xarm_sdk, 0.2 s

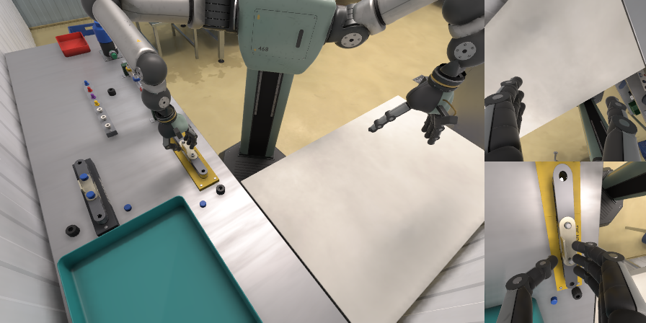R 429 -301 94, -13 16 -98, -62 76 21, 23, tips 0 -21 145, 23 19 147, 0 20 147, -23 20 147. L 477 336 316, 0 0 -100, 0 -100 0, 126, tips 0 76 145, 23 -74 147, 0 -74 147, -23 -74 147. Base. Camera 984 -79 765, -60 -1 -80, -9 99 6
right.set_servo_cartesian([429.2, -300.8, 94.1, 168.1, -0.2, -140.6])
right.set_gripper_position(153)
right.move_thumb(0.0, -20.8, 145.3)
right.move_index(23.0, 19.2, 146.6)
right.move_middle(0.0, 19.6, 147.0)
right.move_ring(-23.0, 19.6, 147.0)
left.set_servo_cartesian([476.9, 335.6, 315.6, 180.0, 0.1, 0.0])
left.set_gripper_position(850)
left.move_thumb(0.0, 75.7, 144.9)
left.move_index(23.0, -74.1, 146.5)
left.move_middle(0.0, -74.1, 146.5)
left.move_ring(-23.0, -74.1, 146.5)
base.move(0.0, 0.0, 0.0)

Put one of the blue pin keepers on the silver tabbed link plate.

right.set_servo_cartesian([466.8, -279.6, 108.2, 170.8, -0.3, -153.6])
right.set_gripper_position(217)
right.move_thumb(0.0, -26.0, 145.2)
right.move_index(23.0, 23.5, 146.6)
right.move_middle(0.0, 24.0, 147.1)
right.move_ring(-23.0, 24.4, 147.0)
base.move(-0.1, -0.1, 0.0)
